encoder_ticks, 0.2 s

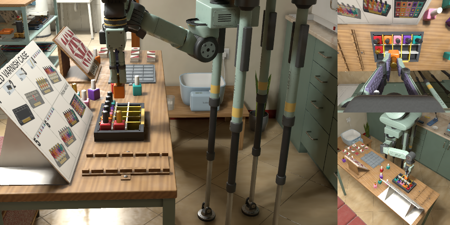R joints -13 115 -80 63 -70 110 -88, 616 429 173, -1 -1 -100, -19 -98 2, 15. Torso joints 573. Base. Camera 737 1594 562, -21 -89 -40, -97 23 1
1903,3358,1133,2762,1250,3300,1047,15,573,0,0,2048

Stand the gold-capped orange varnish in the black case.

1863,3351,1114,2717,1230,3291,1031,7,573,0,0,2048
